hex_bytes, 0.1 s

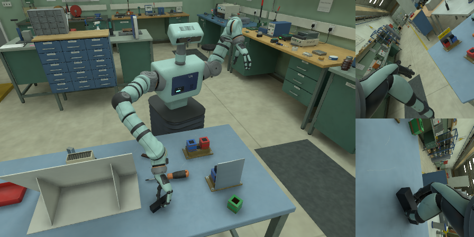R -80 758 540, -33 89 -31, 68 0 -74, 19, tips 13 24 104, 17 55 105, 3 56 105. L 336 397 1126, 0 100 0, -49 0 87, 81, tips 13 10 103, 18 -89 104, 3 -90 105. Base. Camera 778, -1 55 84, 100 1 0

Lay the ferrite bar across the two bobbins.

7E07F074980880380BF27800800800800800800800800800800800800800800800000800800800800800800800800800800800800
